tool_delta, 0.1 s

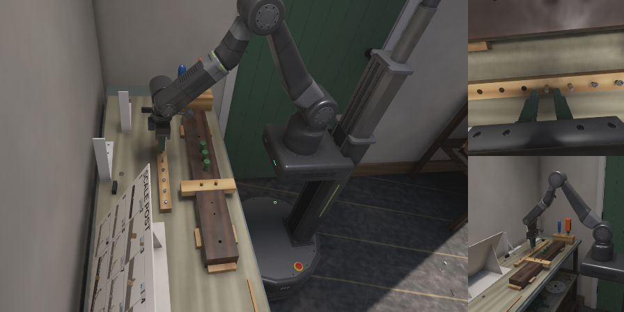R -122 796 835, 0 100 0, 21 0 -98, 24. Base. Camera 871, 12 69 71, 99 -17 0

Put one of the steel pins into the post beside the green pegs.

R501501507 B500500500
